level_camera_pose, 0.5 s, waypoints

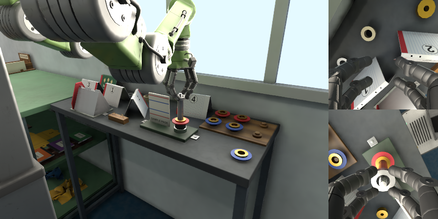R 48 242 713, 0 100 0, -92 0 -40, 16, tips 18 -16 146, 18 16 147, -18 15 147, -18 -16 146. L -146 248 1026, 0 100 0, 1 0 -100, 34, tips 18 25 147, 18 -25 146, -18 -25 146, -18 25 146. Base. Camera 384, -1 38 92, 100 3 0
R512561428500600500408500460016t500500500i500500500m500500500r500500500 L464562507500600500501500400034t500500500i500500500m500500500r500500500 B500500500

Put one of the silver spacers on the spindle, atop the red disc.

R512577428500600500408500460001t500502500i500496499m500496499r500502500 L464562507500600500501500400035i500500501m500500501r500500501
